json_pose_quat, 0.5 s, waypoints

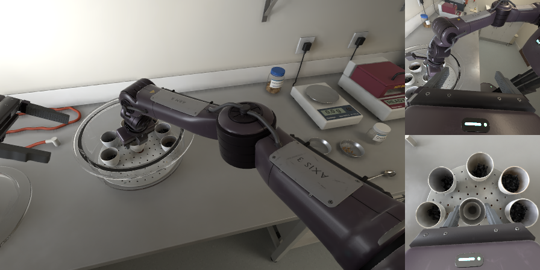R 684 106 98, 39 21 -90, 48 -88 0, 56. L 477 206 361, -7 -86 -50, -99 1 13, 110. Camera 136 -14 657, 68 -15 -72, -22 -98 0
{"right": {"position": [0.684, 0.106, 0.098], "rotation": [0.057, -0.944, -0.239, -0.222], "gripper": 0.056}, "left": {"position": [0.477, 0.206, 0.361], "rotation": [0.394, 0.632, -0.591, 0.310], "gripper": 0.110}}

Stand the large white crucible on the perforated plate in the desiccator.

{"right": {"position": [0.685, 0.106, 0.095], "rotation": [0.055, -0.943, -0.238, -0.224], "gripper": 0.076}}
